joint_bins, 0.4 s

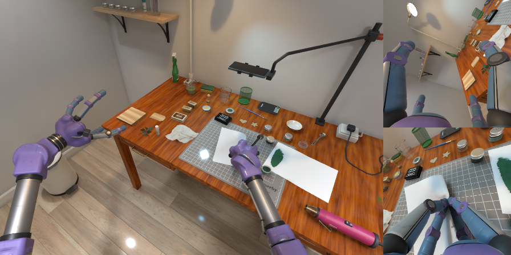R joints 3 7 91 -8 -56 -145, 684 -400 37, 72 -36 -59, -64 -1 -77, 0, tips 0 -7 179, 11 2 183, 2 12 183, -10 1 183. L joints 17 18 89 96 -49 20, 780 225 296, 80 -60 -7, -58 -73 -37, 195, tips 0 110 179, 110 0 179, 0 -110 179, -110 0 179. Camera 102 -16 785, 72 -15 -68, -20 -98 0

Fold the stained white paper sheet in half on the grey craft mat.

135 122 124 120 108 118 0 128 87 148 178 128 161 128 176 159 78 127 161 128 128 128 128 128 128 255 128 128 128 128 128 128 128 128 128 128 128 128
